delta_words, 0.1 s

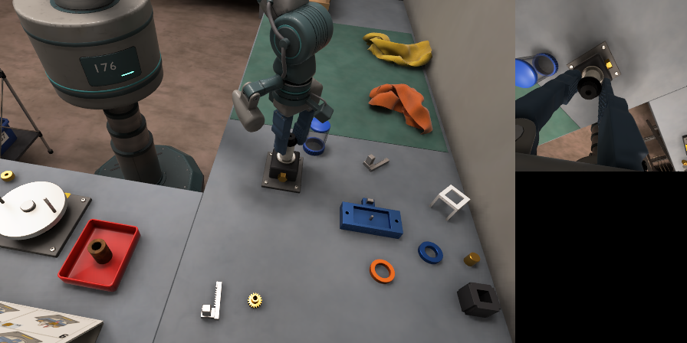R 84 488 482, 0 100 0, -82 0 -58, 33. Camera 1390, 5 77 64, 100 -6 0

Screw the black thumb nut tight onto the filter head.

R left 1 cw 2 close 7
